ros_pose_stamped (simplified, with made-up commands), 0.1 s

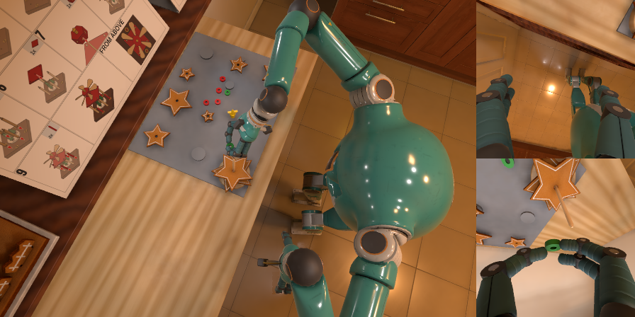R 514 -31 221, 48 32 -82, -33 93 16, 15, tips 0 -20 130, 12 13 131, -12 11 130. L 325 296 229, 1 1 -100, 0 -100 -1, 126, tips 0 75 145, 12 -74 147, -12 -74 147. Base. Camera 468 273 1058, 1 -31 -95, -100 -10 2
right_pose: {position: {x: 0.5141, y: -0.0306, z: 0.2211}, orientation: {x: -0.140, y: 0.943, z: 0.128, w: 0.274}}
right_gripper: {position: 0.0151}
right_thumb: {thumb_x: 0.0000, thumb_y: -0.0202, thumb_z: 0.1300}
right_index: {index_x: 0.0115, index_y: 0.0133, index_z: 0.1310}
right_middle: {middle_x: -0.0115, middle_y: 0.0106, middle_z: 0.1301}
left_pose: {position: {x: 0.3251, y: 0.2963, z: 0.2288}, orientation: {x: -1.000, y: 0.000, z: -0.003, w: 0.004}}
left_gripper: {position: 0.1261}
left_thumb: {thumb_x: 0.0000, thumb_y: 0.0751, thumb_z: 0.1454}
left_index: {index_x: 0.0115, index_y: -0.0740, index_z: 0.1466}
left_middle: {middle_x: -0.0115, middle_y: -0.0740, middle_z: 0.1466}
base: {forward: 0.0000, left: 0.0000, turn_left: 0.000}

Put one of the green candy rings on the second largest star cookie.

right_pose: {position: {x: 0.5049, y: -0.0038, z: 0.2181}, orientation: {x: -0.142, y: 0.942, z: 0.129, w: 0.274}}
right_gripper: {position: 0.0124}
right_thumb: {thumb_x: 0.0000, thumb_y: -0.0188, thumb_z: 0.1294}
right_index: {index_x: 0.0115, index_y: 0.0113, index_z: 0.1300}
right_middle: {middle_x: -0.0115, middle_y: 0.0106, middle_z: 0.1309}
left_pose: {position: {x: 0.3249, y: 0.2962, z: 0.2289}, orientation: {x: -1.000, y: 0.000, z: -0.003, w: 0.003}}
base: {forward: -0.0001, left: 0.0000, turn_left: 0.000}
